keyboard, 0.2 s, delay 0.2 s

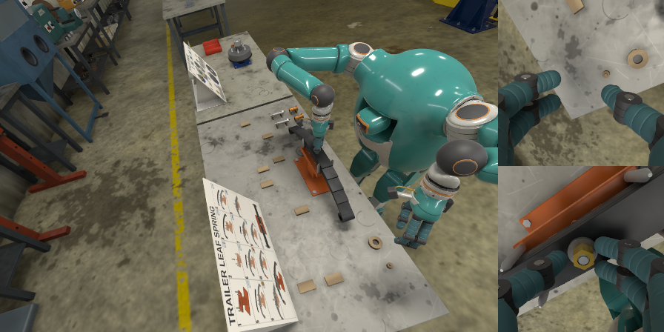R 161 683 620, 0 100 -1, 26 1 96, 23, tips 0 -20 145, 12 20 147, -12 19 146. L 294 610 229, -21 95 -23, 31 28 91, 35, tips 0 27 146, 12 -25 147, -12 -25 147. Base. Camera 864, -13 77 63, 99 17 0

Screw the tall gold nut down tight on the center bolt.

R> d1 q21 x9 thumb 0 6 0 index 0 -5 0 middle 0 -3 0
